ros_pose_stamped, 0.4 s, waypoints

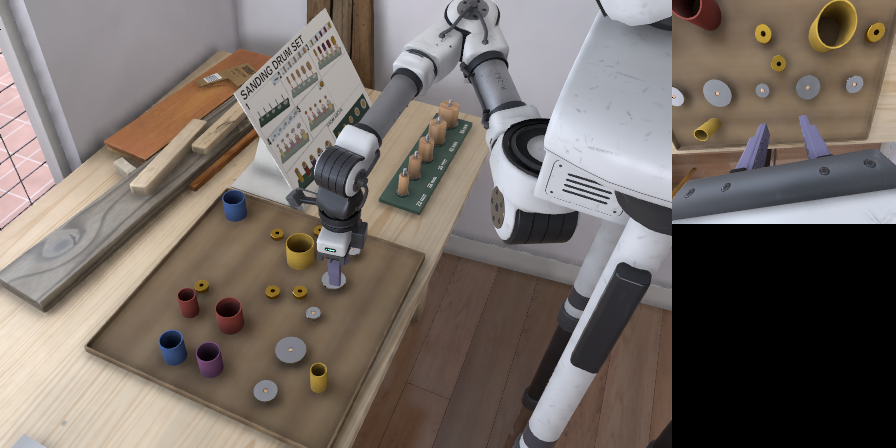R 522 59 121, 0 0 -100, 21 -98 0, 42. Base. Camera 195 713 952, 32 -63 -70, -89 -46 1
pose: {position: {x: 0.5222, y: 0.0591, z: 0.1215}, orientation: {x: 0.994, y: 0.105, z: -0.001, w: 0.002}}
gripper: {position: 0.0424}
base: {forward: 0.0000, left: 0.0000, turn_left: 0.000}

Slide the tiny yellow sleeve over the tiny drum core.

pose: {position: {x: 0.4753, y: 0.2203, z: 0.0826}, orientation: {x: 0.994, y: 0.113, z: 0.001, w: 0.000}}
